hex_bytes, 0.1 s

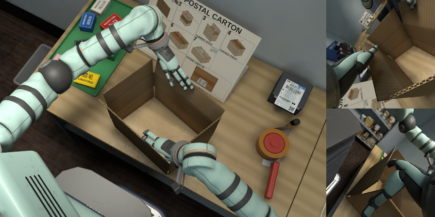R 12 966 226, 0 100 0, -75 0 66, 81, tips 13 -31 89, 15 109 90, 3 111 91. L 28 971 480, 0 100 0, -75 0 66, 24, tips 47 -87 63, 22 -117 85, 8 -129 85. Base. Camera 1245, 1 94 35, 100 -1 0

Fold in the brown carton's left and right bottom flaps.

7DE7F57F58008008000008008008008108067FD80080080081F8037FD800800800B69800800800800800800800800800800800800
